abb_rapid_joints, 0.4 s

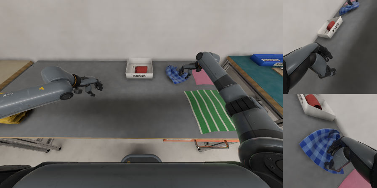R joints 46 45 -26 60 74 -63 -32, 717 -348 824, 0 0 -100, 80 59 0, 33, tips 17 22 124, 26 72 125, 6 71 124, -15 72 121. L joints 9 97 -24 134 67 -39 29, 494 275 894, 1 0 -100, -89 45 -1, 36, tips 17 -21 123, 26 -73 125, 6 -73 125, -15 -73 121. Torso joints 593. Base. Head 0 52. Camera 125 0 1341, 62 0 -79, 0 -100 0
T_ROB_R: MoveAbsJ [46.2,45.1,-26.4,59.7,74.0,-63.0,-32.5], vmax, fine, tool0;
T_ROB_R: g_MoveTo 32.8;
T_ROB_R: Set_thumb [16.8,22.2,123.5];
T_ROB_R: Set_index [25.8,71.6,124.5];
T_ROB_R: Set_middle [5.6,71.4,124.3];
T_ROB_R: Set_ring [-14.8,71.7,121.4];
T_ROB_L: MoveAbsJ [8.7,97.3,-23.6,133.9,66.7,-39.4,28.7], vmax, fine, tool0;
T_ROB_L: g_MoveTo 36.2;
T_ROB_L: Set_thumb [17.0,-20.5,123.4];
T_ROB_L: Set_index [25.9,-73.3,125.0];
T_ROB_L: Set_middle [5.6,-73.1,124.8];
T_ROB_L: Set_ring [-14.9,-73.4,121.4];
Set_torso [593.1];
Set_base [0.0,0.0,0.0];
Set_head [-0.1,52.0];

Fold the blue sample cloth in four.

T_ROB_R: MoveAbsJ [46.2,44.2,-26.6,57.9,74.0,-62.0,-33.7], vmax, fine, tool0;
T_ROB_R: g_MoveTo 32.5;
T_ROB_R: Set_thumb [16.9,22.4,123.6];
T_ROB_R: Set_index [25.8,70.9,124.6];
T_ROB_R: Set_middle [5.6,71.0,124.5];
T_ROB_R: Set_ring [-14.3,71.7,121.4];
T_ROB_L: MoveAbsJ [8.9,97.1,-23.7,133.9,66.7,-39.6,28.7], vmax, fine, tool0;
T_ROB_L: g_MoveTo 36.4;
T_ROB_L: Set_thumb [17.0,-20.6,123.4];
T_ROB_L: Set_index [26.0,-73.2,125.0];
T_ROB_L: Set_middle [5.6,-73.0,124.8];
T_ROB_L: Set_ring [-15.4,-73.6,121.4];
Set_head [0.0,52.0];
